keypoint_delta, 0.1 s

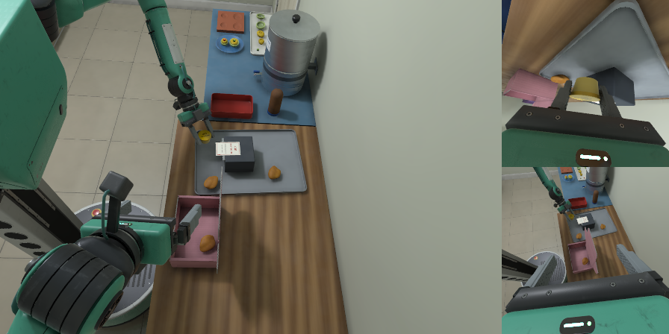R -103 483 219, 20 66 73, 98 -18 -11, 110. L -83 960 738, 44 73 -53, 77 0 63, 48. Base. Camera 1043, 8 84 54, 100 -9 0

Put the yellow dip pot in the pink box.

R501500499500500501500500501 L488488429504504524526503515 B500500500
